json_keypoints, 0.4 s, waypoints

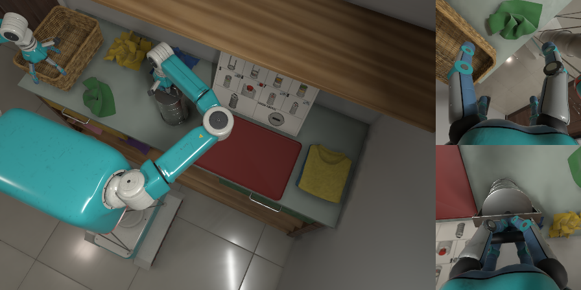R 456 -142 233, 0 7 -100, 75 66 5, 0, tips 0 -4 123, 5 0 123, 0 4 123, -5 0 124. L 339 298 275, -1 0 -100, 0 -100 0, 126, tips 0 73 123, 73 0 123, 0 -73 123, -73 0 123. Base. Camera -44 -583 1330, 31 14 -94, 40 -92 0
{"right": {"points": [455.7, -150.9, 352.2, 448.0, -148.7, 232.1, 463.0, -135.5, 233.1], "thumb": [0.0, -4.1, 122.9], "index": [5.3, 0.0, 123.3], "middle": [0.0, 4.5, 122.5], "ring": [-5.3, 0.0, 123.6]}, "left": {"points": [339.6, 298.9, 395.0, 339.2, 225.4, 275.3, 338.7, 371.5, 274.8], "thumb": [0.0, 72.7, 123.1], "index": [72.8, 0.0, 123.1], "middle": [0.0, -72.8, 123.1], "ring": [-72.8, 0.0, 123.1]}, "base": [0.0, 0.0, 0.000]}

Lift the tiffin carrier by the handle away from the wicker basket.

{"right": {"points": [456.1, -150.5, 349.6, 447.9, -149.3, 229.4, 462.9, -136.1, 230.2], "thumb": [0.0, 29.9, 88.9], "index": [-37.7, 0.0, 69.3], "middle": [0.0, -36.5, 70.5], "ring": [37.7, 0.0, 67.7]}, "left": {"points": [339.6, 298.9, 395.0, 339.1, 225.4, 275.3, 338.6, 371.5, 274.8]}}
